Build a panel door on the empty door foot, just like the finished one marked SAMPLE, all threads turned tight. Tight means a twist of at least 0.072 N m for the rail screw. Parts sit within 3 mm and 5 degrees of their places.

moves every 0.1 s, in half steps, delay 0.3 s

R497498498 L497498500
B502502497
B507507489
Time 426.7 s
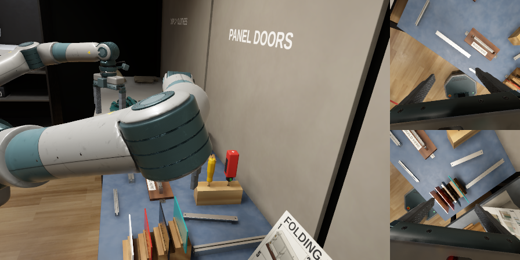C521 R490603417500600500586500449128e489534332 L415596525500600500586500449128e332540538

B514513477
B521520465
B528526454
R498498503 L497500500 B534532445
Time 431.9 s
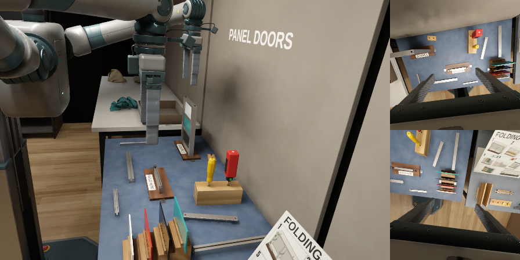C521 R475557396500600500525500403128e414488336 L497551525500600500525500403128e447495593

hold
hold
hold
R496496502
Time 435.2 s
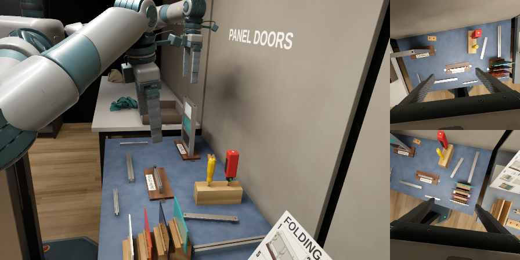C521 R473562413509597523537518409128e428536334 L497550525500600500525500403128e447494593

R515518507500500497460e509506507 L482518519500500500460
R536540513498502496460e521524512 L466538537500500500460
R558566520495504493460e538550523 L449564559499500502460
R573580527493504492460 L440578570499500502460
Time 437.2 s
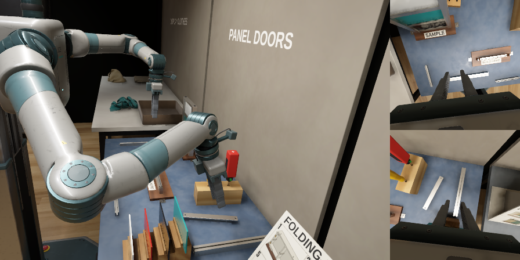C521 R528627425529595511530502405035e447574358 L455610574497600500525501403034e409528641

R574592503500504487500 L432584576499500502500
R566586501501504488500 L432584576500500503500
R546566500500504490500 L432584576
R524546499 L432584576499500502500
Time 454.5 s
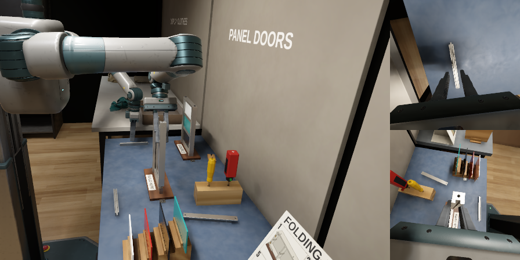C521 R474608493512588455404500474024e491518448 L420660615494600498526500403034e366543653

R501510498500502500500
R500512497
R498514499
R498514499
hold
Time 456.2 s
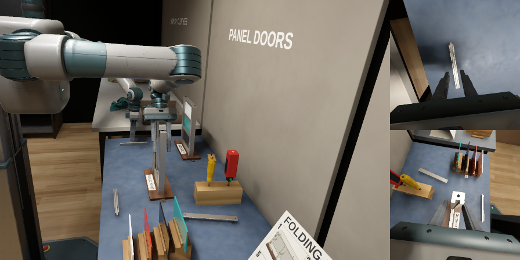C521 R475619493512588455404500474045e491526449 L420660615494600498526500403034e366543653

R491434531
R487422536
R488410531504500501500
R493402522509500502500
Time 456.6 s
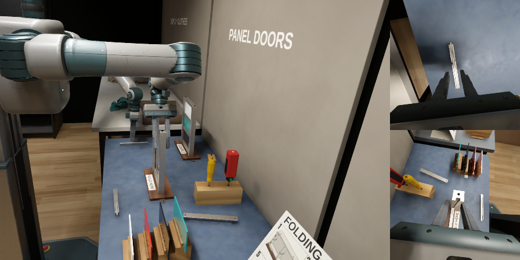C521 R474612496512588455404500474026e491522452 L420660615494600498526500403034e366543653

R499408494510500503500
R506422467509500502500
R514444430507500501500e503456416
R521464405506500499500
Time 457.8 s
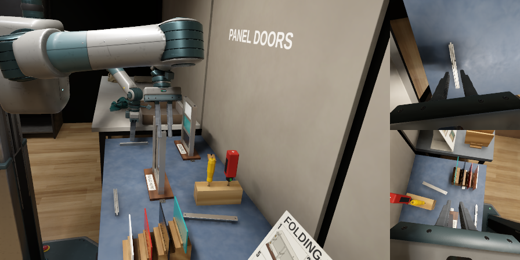C521 R479595468512593467404503473026e490509414 L420660615494600498526500403034e366543653

R504574401527500508500
R505570400528500509500
R506566398531500509500
R509564398533500510500
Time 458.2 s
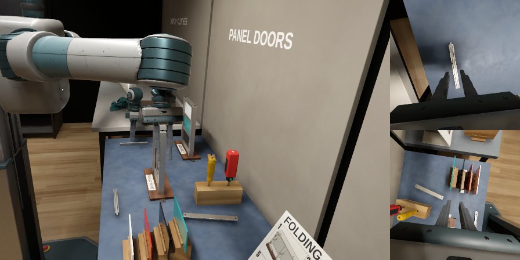C521 R481610449508598480404502474026e479520380 L419660615494600498526500403034e366543653

R510562396531500509500
R514560399528500509500e390520401
R512554410523500506500
R510550426518500504500
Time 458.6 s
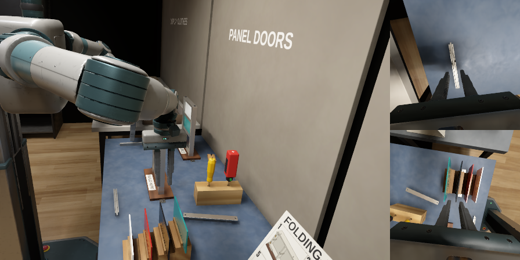C521 R482622431501600499403501474026e459528353 L419660614494600498526500403034e366543653

R506542454512500501500
R502534478
R499520494
hold
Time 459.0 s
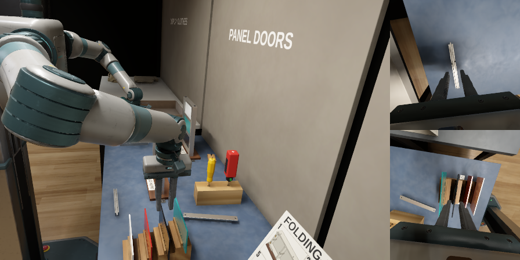C521 R485631417497599511403500474026e445531342 L419660614494600498526500403034e366543653

hold
hold
hold
hold
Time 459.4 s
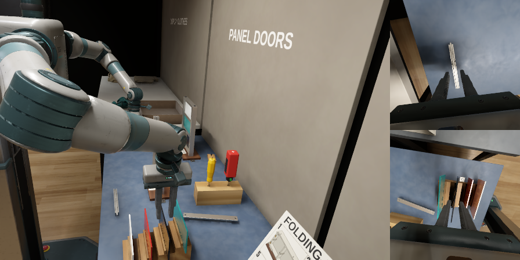C521 R485634416497599512403501474026e445532342 L420660614494600498526500403034e366543653

R499498502
R499498504
hold
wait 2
R499514502
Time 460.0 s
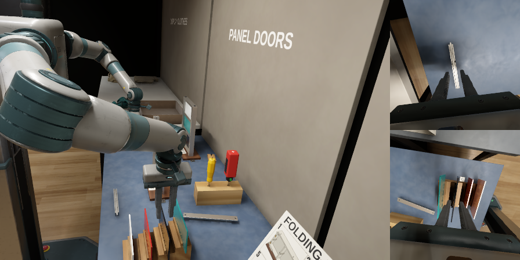C521 R485634416497599512403501474026e445532343 L420660614494600498526500403034e366543653

R500530503499498502500
R500540503
R500538503
R499532502
R497526500
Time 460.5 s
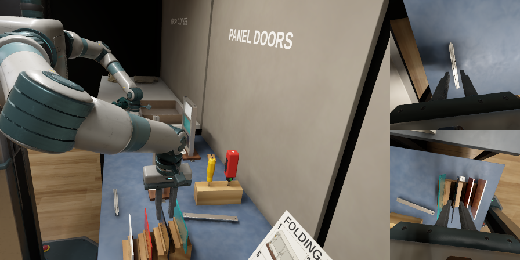C521 R485636417497599512403500474026e446533343 L419660614494600498526500403034e366543653

R497516500
hold
hold
R498498499500500500474
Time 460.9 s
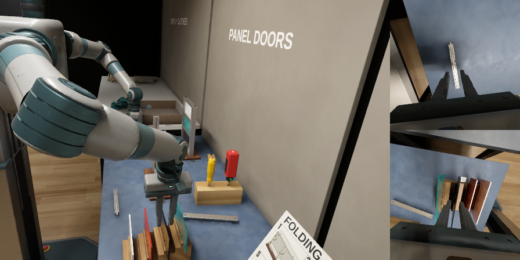C521 R485643417496599511404500473026e449535346 L420660614494600498526500403034e366543653

hold
hold
hold
R497494500
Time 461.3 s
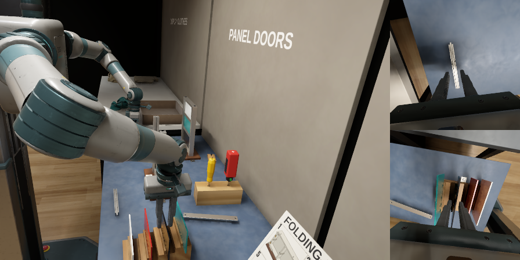C521 R485644417496599512404500473008e449535346 L420660614494600498526500403034e366543653

R497476500
R498456503
R492442519e501478498
R487438539e514478508
R478430567498500499500e533478523
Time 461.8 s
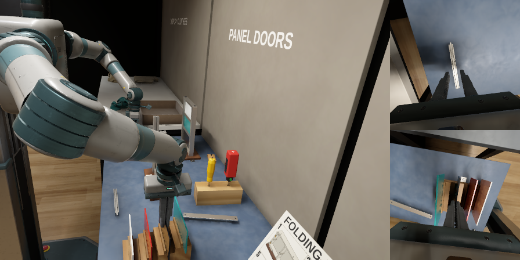C521 R485642417496599511404500473003e448534345 L420660614494600498526500403034e366543653

R470424586
R466420598497500500500 L498500499499500502500
R464420601
R462420603497500500500
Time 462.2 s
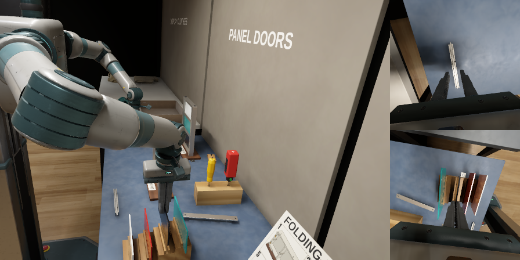C521 R483632423497599511404500473003e450531346 L420660614494600498526500403034e366543653

R461422601497500500500e575466577
R459422600497500500500e578458589
R458422599e572456590 L497498500
R458420599499500502500e569452597
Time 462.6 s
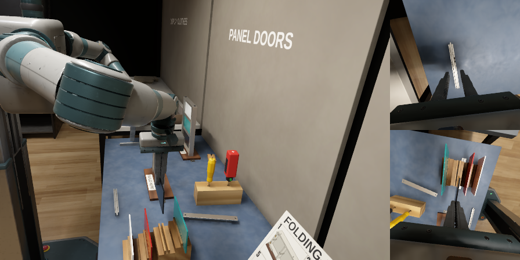C521 R476616443497600509404500474003e464526358 L420660614493600498526500403034e366543653

R458420599e564448606
R459418600497500500500
R464420601
R470424603
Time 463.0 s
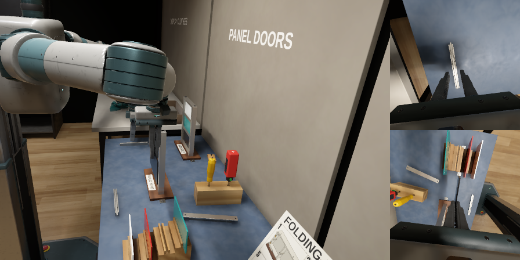C521 R470604459497600508404499474003e473520371 L419660614493600498526500403034e366543653

R479426608500500500500
R493432612501500498500e529446625
R505438616500500497500
R518446619
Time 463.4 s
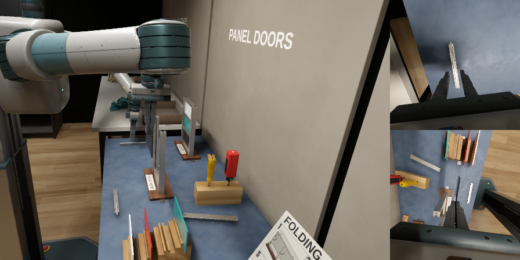C521 R464590477497600506404499474003e483510391 L419660615493600498526500403034e366543653

R525454617
R528468601
R525484578501500498500
R515504545
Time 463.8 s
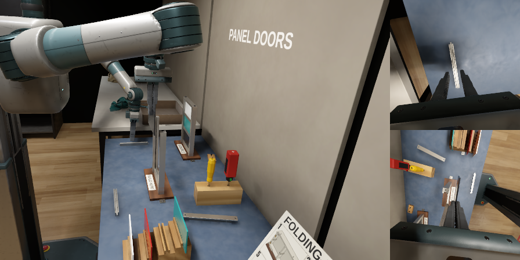C521 R464579498498600505404499474003e488500414 L419660615493600498526500403034e366543653

R506518518
R502518501
hold
hold
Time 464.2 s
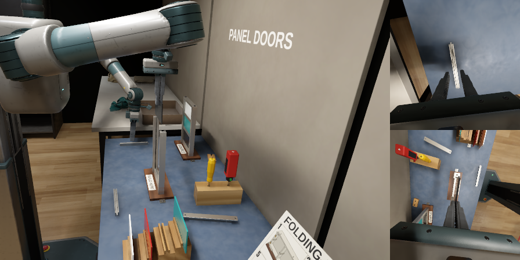C521 R468576514498600505403499474003e489500429 L419660615493600498526499403034e366543653

hold
hold
R497498498
Re499494502
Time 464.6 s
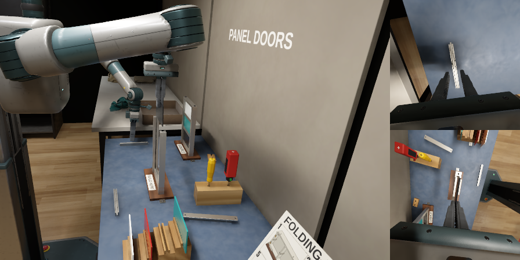C521 R469578514498600505403500474003e489501429 L419660615493600498526500403034e366543653

R497498495
hold
hold
hold
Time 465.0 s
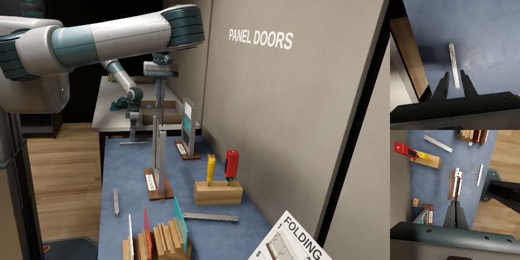C521 R469578514498600505403500474003e489500429 L419660615493600498526500403034e366543653

R500508497
R501518498
R500522503
R499518504
R496516502503500500500
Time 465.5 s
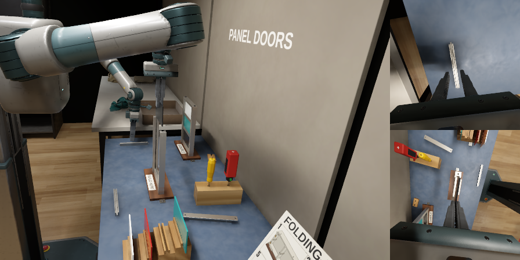C521 R469579514498600505403500474003e489501429 L419660615493600498526499403034e366543653

R498518496507500501500
R499520492512500501500
R500518487510500503500
R500512490508500503500
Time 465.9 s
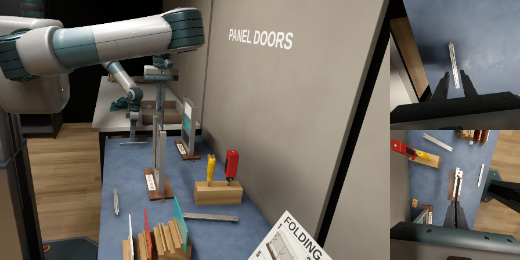C521 R469582515498600505403500474003e490502430 L419660615493600498526499403034e366543653

hold
hold
hold
hold
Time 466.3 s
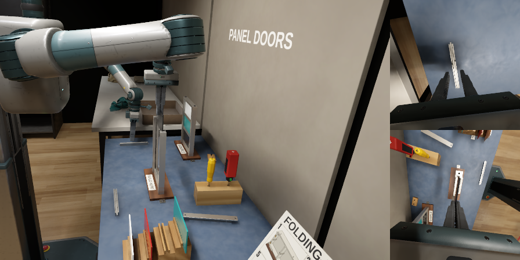C521 R469586514497599511403500474003e491507424 L419660614493600498526500403034e366543653

R498524496
R498552496
R498586496
R498604499501500498500e509566512
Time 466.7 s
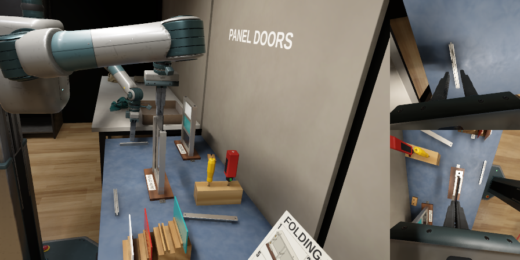C521 R469586514497599511404500474003e491507424 L419660615493600498526499403034e366543653

R498616499e507574513
R498620499e506576512
R497620498
R498620496
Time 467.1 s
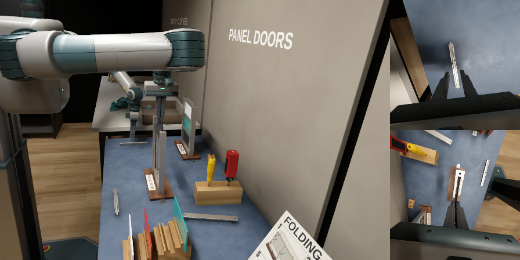C521 R469599514496599511403500474003e492515425 L419660615493600498526500403034e366543653

R498618496
R500616497 L500502497
R500606497e493572512 L501518498
R498590499501500498500e493560509 L501534498503500500500
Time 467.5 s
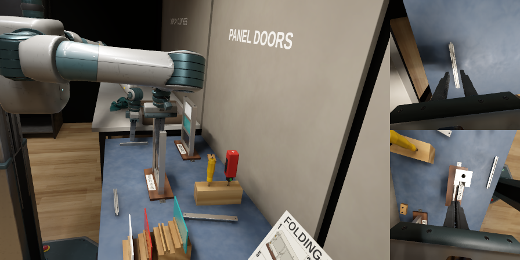C521 R469623514497599511404500474003e492533428 L419660615493600498526499403034e366543653

R497566498e494542508 L501542498
R497544498 L498536499
R500522497 L497522498
hold
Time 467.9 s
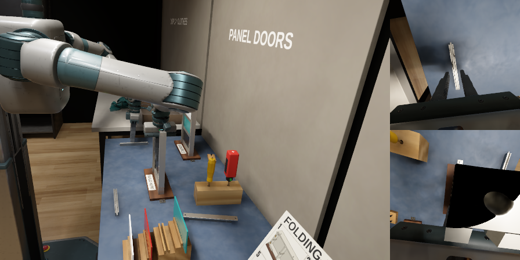C521 R469642514497599512404500474003e491545430 L420664615493600498526500403034e369545653

L498500499
R498500499500500500523 L500498500500500500466
hold
hold
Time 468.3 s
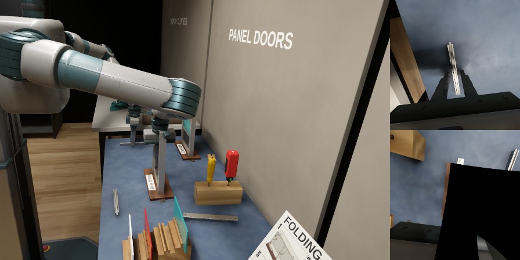C521 R469646514497599512404501474003e491547430 L420668614493600499526501403034e370547652

hold
R498492496 L498494496
R498472496 L498480496
R500448497 L501462493501498498500
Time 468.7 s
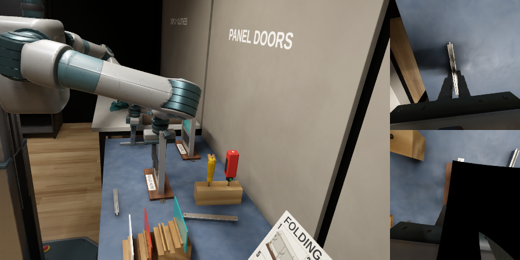C521 R469647514497599512404500474026e491547430 L420668615493600499526500403013e370547652

R501422498 L507446475501494498500
R502406497 L516438451500486500500
R511390493498500499500e507424495 L524432427502476501500
R521384489496500499500e506414489 L531426412502466501500
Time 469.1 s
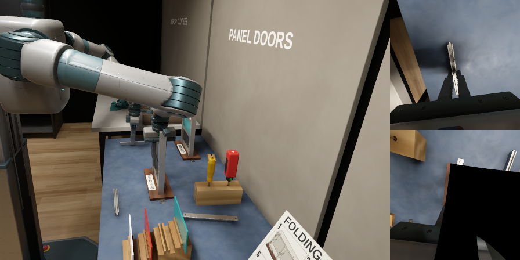C521 R469641514497599512403501474026e491542429 L420664614494600499527501404014e368545653

R542390482494500501500 L532422401500460503500
R559404473494500501500 L532422398500458503500
R577430457494500501500 L530422397499458504500
R590454441494500498500 L530422397501458506500e586494478
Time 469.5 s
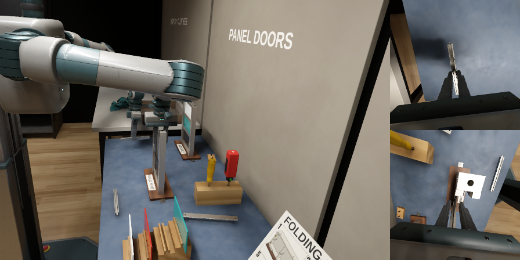C521 R471625513498599511403501474026e492532427 L424654604494600499539501408014e372544652

R587480421494500498500 L532422398501458506500e592490473
R577496405494500498500 L532420398501458506500e593490469
R553506387494500498500 L529420398499458504500e592486463
R528510377494500498500 L528420397500458503500
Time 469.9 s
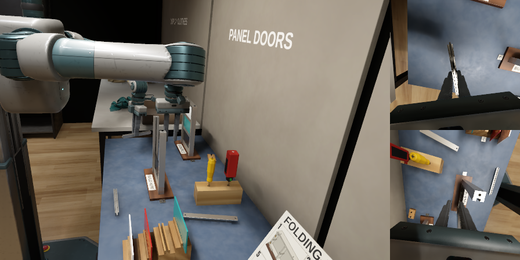C521 R486610505498600507403500474026e491521417 L431639584492600497564503423014e389543648

R505512371492500497500e471496401 L526420399503458502500
R493512370492500497500e465496396 L527416401504458501500
R486514369e460500399 L524416405504458501500
R483516372496500499500e454506397 L525414407504458498500
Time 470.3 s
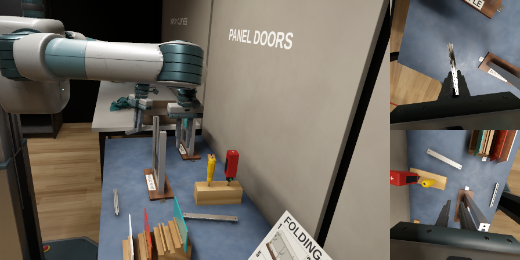C521 R495611489499600504404500474026e489521404 L436627569490599495579505439014e401541644

R483518372e446510397 L526412406505458497500
R488520373e439514396 L527412407505458497500
R495524374e434514397 L536416409507458495500
R502526374e430518404 L546422409507458495500
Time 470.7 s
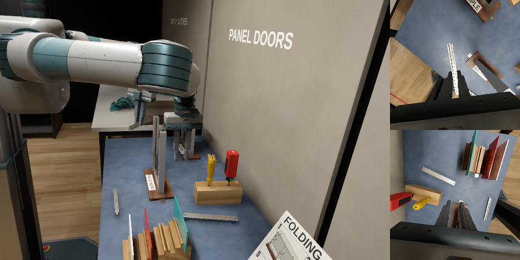C521 R494614463500600501404501474026e479521380 L441610550491600496593507465014e423534631

R507532375e432514416 L559434409505458494500
R511534379 L571446410505458494500
R515536397 L579458412503458492500
R513538416 L581468416502458494500
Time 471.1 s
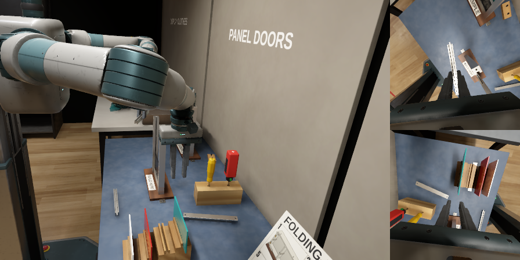C521 R493619440500600501404501473026e467524362 L449596533495600499599505490014e439525615

R508534448 L573484430501464496500
R503528477 L559498447501472496500
R499518494 L534514470500484497500
L513522490500492497500
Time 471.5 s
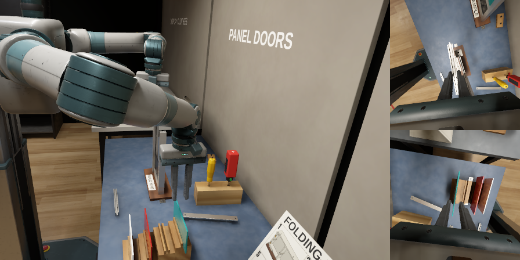C521 R496625424500600501404500474026e459526353 L461589519498600500599502513014e448521602

L500518500
hold
hold
hold
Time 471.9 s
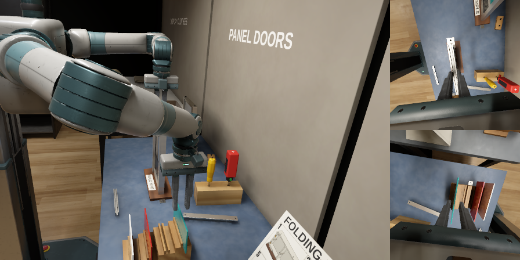C521 R497629420500600500404500473026e458528352 L469591512499600501596501526014e452522595

hold
hold
hold
R496496505
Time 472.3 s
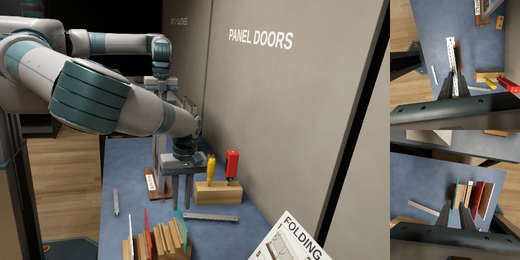C521 R497629420500600500404500474026e458528352 L469592512499600501596501526014e452522594

R498496506 L496498505
R498496506
R499496504
L496498502
hold
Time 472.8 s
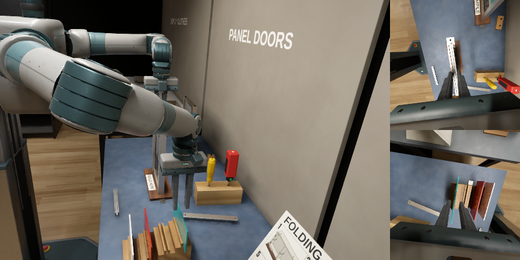C521 R497629421500600500404500474026e458528353 L469592512499600501596501526014e452522595

hold
L499508502498500499500
L499516502
L498520499497500498500
L498516496
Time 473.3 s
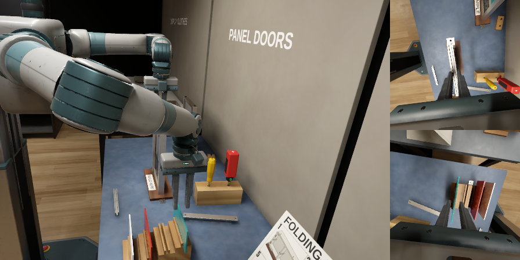C521 R497629421500600500404500474026e458528353 L469592512499600501596501526014e452523595

L498516496497500498500
L498518499494500498500
L498520503490500497500
L496518505490500497500
